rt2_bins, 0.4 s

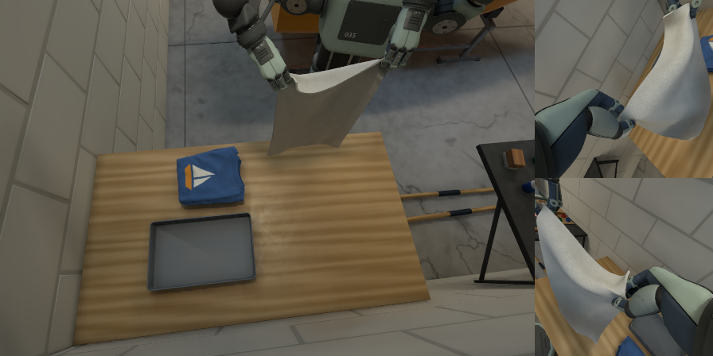R 412 -213 484, -22 35 -91, 85 53 0, 0, tips 14 34 103, 18 47 105, 4 46 104, -10 41 103. L 339 18 509, 0 0 -100, -100 6 0, 0, tips 13 -35 103, 17 -47 105, 4 -45 104, -11 -41 102. Base. Camera 855 -200 982, -35 -3 -94, -16 99 3

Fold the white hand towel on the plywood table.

0 128 128 128 128 128 128 255 128 128 128 128 128 128 128 128 128 128 128 128 128 127 128 128 128 128 255 128 128 128 128 128 128 128 128 128 128 128 128 128 128 128
